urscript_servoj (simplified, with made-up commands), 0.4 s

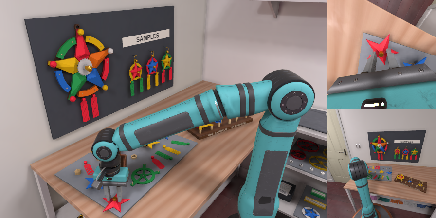R joints -22 -8 121 0 67 93, 512 181 35, 0 0 -100, 95 32 0, 29. Camera 85 719 708, 36 -82 -44, -92 -39 -1
servoj([-0.3806, -0.1385, 2.1158, 0.0023, 1.1649, 1.6202])
rq_move(187)

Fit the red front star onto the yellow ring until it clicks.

servoj([-0.3801, -0.1444, 2.1120, 0.0018, 1.1674, 1.6200])
rq_move(238)
